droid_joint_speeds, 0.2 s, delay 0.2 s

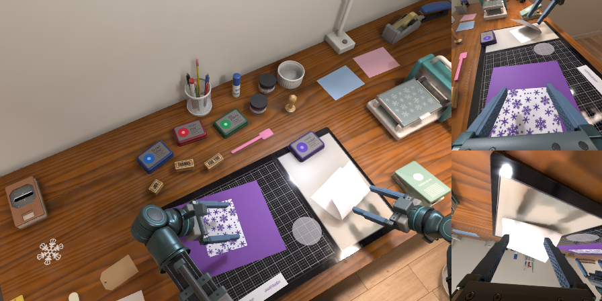R joints -8 17 31 45 -61 -69, 586 59 57, 39 68 -62, -89 45 -7, 71. L joints 55 20 48 50 -107 -103, 423 399 58, 44 -65 -61, -83 -56 1, 80. Torso joints 475. Camera 116 321 995, 47 14 -87, 28 -96 0

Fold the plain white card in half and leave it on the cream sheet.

[-0.12, 0.027, 0.027, -0.38, -0.13, 0.27, 0.11, 0.00, 0.000, 0.000, 0.00, 0.00, 0.00, 0.00, 0.000]
